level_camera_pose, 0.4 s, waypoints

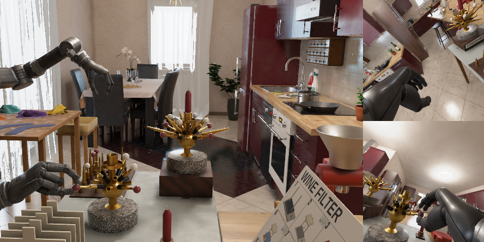R -265 346 880, 87 38 33, 43 -89 -11, 21, tips 15 28 125, 24 64 126, 6 65 126, -10 42 59, -21 40 53. L -333 207 1576, 9 100 1, -99 9 -9, 26, tips 15 -26 125, 21 -67 125, 4 -67 125, -12 -67 122, -28 -70 109. Base. Camera 1391, 0 20 98, 100 -2 0
R434587470587538533543411489021t500500500i500500500m500500500r500500500l500500500 L417552644509600501401509491026t500500500i500500500m500500500r500500500l500500500 B500500500

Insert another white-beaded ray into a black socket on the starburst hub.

R429580468587538533543411489022t500499500i500501500r500499506l500499505 L416552644509600501401509491025i500500499m499500500
